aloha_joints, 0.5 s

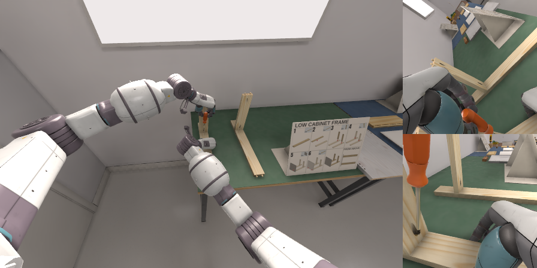R joints 32 0 -39 84 -33 -94 125, 723 -5 820, 53 9 -84, 15 -99 -1, 34, tips 21 20 153, 21 94 154, 9 56 79. L joints 77 35 -73 94 -110 50 152, 766 7 1036, 36 4 -93, -23 97 -5, 10, tips 20 -43 152, 34 -78 155, 8 -69 153. Torso joints 556. Base. Head 2 46. Camera 126 3 1538, 69 3 -72, 4 -100 0
[1.348, 0.612, -1.273, 1.634, -1.924, 0.876, 2.659, 0.08, 0.020, -0.043, 0.152, 0.034, -0.078, 0.155, 0.008, -0.069, 0.153, 0.566, -0.006, -0.674, 1.470, -0.577, -1.648, 2.180, 0.29, 0.021, 0.020, 0.153, 0.021, 0.094, 0.154, 0.009, 0.056, 0.079, 0.556, 0.000, 0.000, 0.000, 0.036, 0.802]

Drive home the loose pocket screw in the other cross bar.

[1.331, 0.618, -1.267, 1.632, -1.935, 0.839, 2.645, 0.00, 0.031, -0.068, 0.143, 0.030, -0.054, 0.146, 0.008, -0.066, 0.152, 0.567, -0.006, -0.675, 1.468, -0.577, -1.646, 2.180, 0.16, 0.023, 0.050, 0.147, 0.026, 0.065, 0.148, 0.009, 0.056, 0.079, 0.556, 0.000, 0.000, 0.000, 0.037, 0.802]
